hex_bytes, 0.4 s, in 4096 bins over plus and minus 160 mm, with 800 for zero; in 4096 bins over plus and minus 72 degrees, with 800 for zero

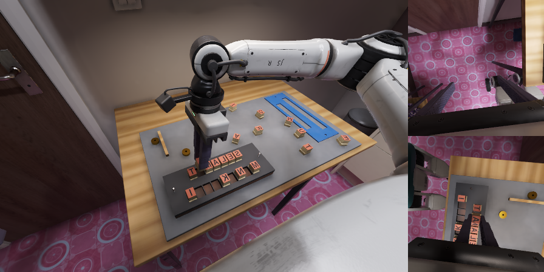R -8 370 255, -6 99 -12, -39 9 92, 23. L -418 320 34, 0 100 0, 90 0 43, 128. Base. Head -25 47. Camera 460, 0 73 68, 100 0 0

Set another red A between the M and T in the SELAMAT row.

8107F780B8018057E8FFF800800800800800800000800800800800800
